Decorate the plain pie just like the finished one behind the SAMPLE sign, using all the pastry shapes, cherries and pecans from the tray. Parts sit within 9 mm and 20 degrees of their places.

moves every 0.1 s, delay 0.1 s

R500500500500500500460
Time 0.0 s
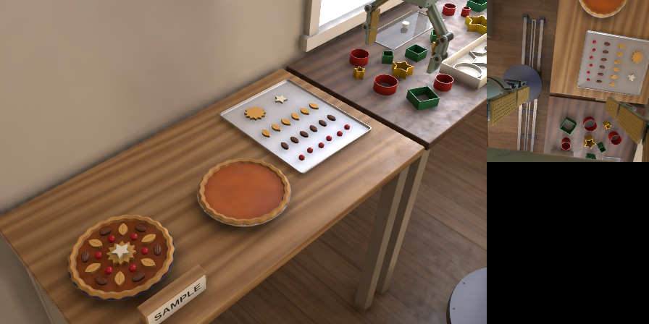C544 R594682541500600500432500573176e667513501

R495500502500500500460
R487500505500500500460
R477500509500499500460
R468500512500499500460
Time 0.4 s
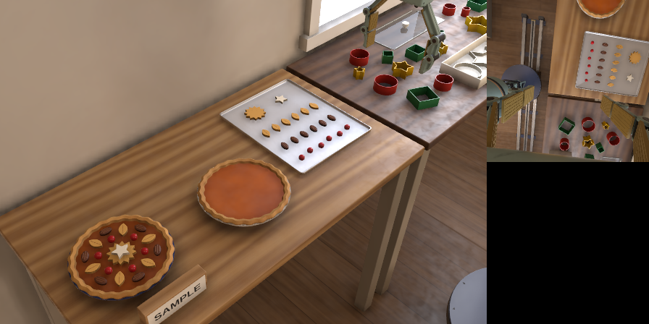C544 R589681543500600500432500573144e663514502

R459501516500499500460
R452501519500499500460
R449501520500498501462
R448500520
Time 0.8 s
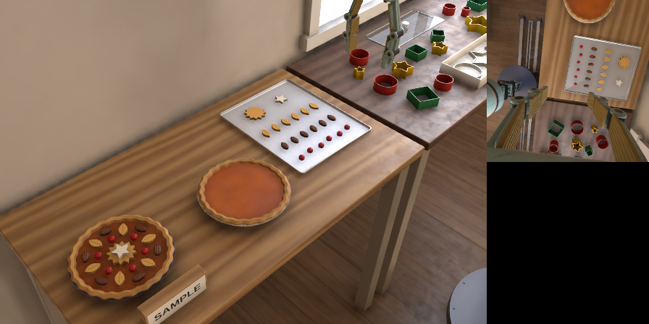C544 R571681550502600499430502572087e650521508

R447500520501499502500
R447501520501499502500
R448501520501498502500
R448501521
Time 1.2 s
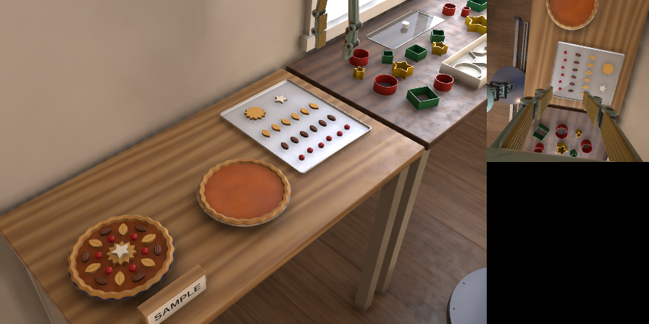C544 R549681557502600499429502570078e635531514

R448502521
R448503520501499502500
R449508519
R450516519501498503500
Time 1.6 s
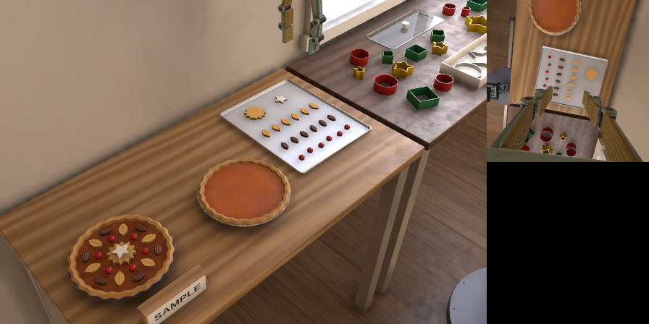C544 R528682565502600499428502569078e620545520

R455527518
R461537515501499503500
R468544511501499503500
R475549509
